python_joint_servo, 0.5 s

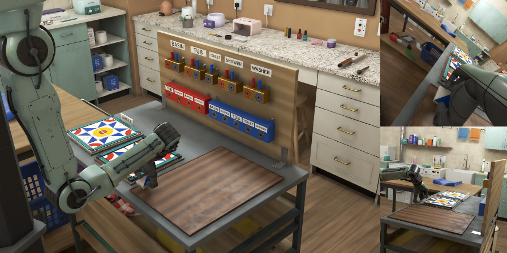R joints 20 0 103 39 -98 -79, 468 -5 35, 1 2 -100, 40 92 2, 25, tips 22 26 129, 22 86 131, 8 52 84, -13 49 74. Torso joints 767. Base. Camera -563 -786 893, 78 44 -45, 48 -88 -4
arm.servo_j([0.350, -0.002, 1.791, 0.672, -1.705, -1.386])
arm.gripper.move(0.025)
arm.move_thumb(0.022, 0.026, 0.129)
arm.move_index(0.022, 0.086, 0.131)
arm.move_middle(0.008, 0.052, 0.084)
arm.move_ring(-0.013, 0.049, 0.074)
torso.move(0.767)
base.move(0.000, 0.000, 0.000)

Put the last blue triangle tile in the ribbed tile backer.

arm.servo_j([0.107, 0.099, 1.696, 0.648, -1.617, -1.215])
arm.gripper.move(0.010)
arm.move_thumb(0.023, 0.035, 0.127)
arm.move_index(0.023, 0.076, 0.128)
arm.move_middle(0.008, 0.052, 0.078)
arm.move_ring(-0.013, 0.050, 0.069)
base.move(0.000, 0.000, 0.001)
